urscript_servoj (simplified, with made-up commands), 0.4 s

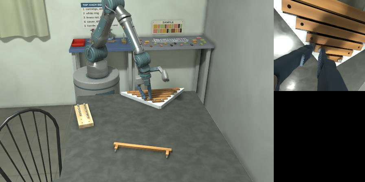R joints -15 25 120 15 30 27, 490 160 800, 7 16 -99, 41 89 17, 19. Torso joints 51. Base. Camera 1700 -596 1584, -77 43 -46, 48 88 0
servoj([-0.2666, 0.4371, 2.0872, 0.2703, 0.5203, 0.4725])
rq_move(202)
set_torso([0.051])
set_base([0.000, 0.000, 0.0000])

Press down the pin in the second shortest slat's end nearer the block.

servoj([-0.2654, 0.4503, 2.0918, 0.2767, 0.5053, 0.4628])
set_base([0.000, 0.000, -0.0001])
